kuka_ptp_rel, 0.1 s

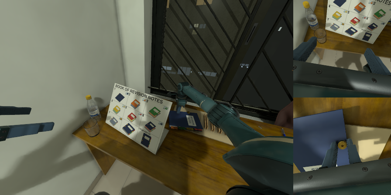R joints 59 42 -45 44 58 -89 111, 558 -481 801, 0 0 -100, 88 -47 0, 23. L joints 51 60 -17 135 -92 81 13, 403 175 1113, 54 -56 -63, -75 -67 -5, 110. Torso joints 358. Base. Camera 111 -34 1306, 77 -32 -55, -38 -93 0

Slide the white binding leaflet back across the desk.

R: PTP_REL {A1 -0.01, A2 0.01, A3 -0.01, A4 0.00, A5 0.00, A6 -0.01, A7 -0.08}
R: GRIP(29.6)
